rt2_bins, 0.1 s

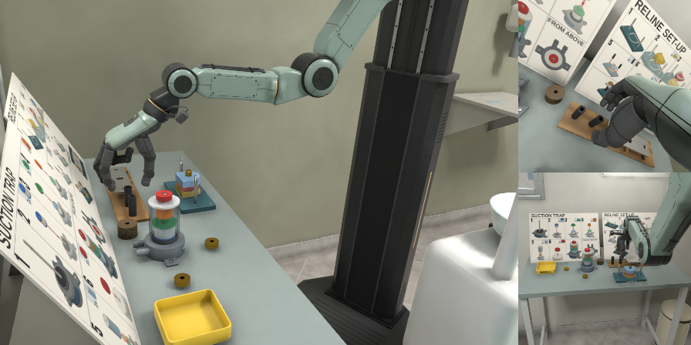R 684 -296 893, 0 0 -100, 87 -50 0, 56, tips 20 18 149, 31 94 150, 8 94 150, -13 49 80. Base. Camera 1211 528 1325, -71 -59 -38, -65 75 7

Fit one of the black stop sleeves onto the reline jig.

0 128 128 124 128 128 128 171 128 130 128 128 125 128 128 125 128 128 128 128 128 128 128
